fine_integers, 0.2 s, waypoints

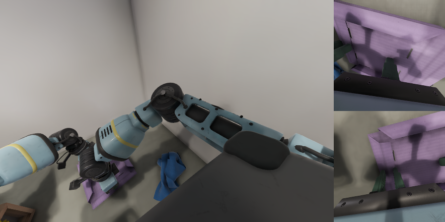R 419 62 21, 1 0 -100, 98 18 1, 22. L 559 87 16, -21 -33 -92, 96 12 -26, 0. Base. Camera 151 -46 582, 64 -41 -65, -55 -84 0
41863,6154,2094,20097,24079,96,2211,55891,8708,1602,19578,23150,-6114,0,0,0,0

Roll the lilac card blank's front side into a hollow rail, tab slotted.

42149,6147,4024,20100,24105,58,5550,55036,8578,-93,19758,23231,-6350,42,-10,-7,-1
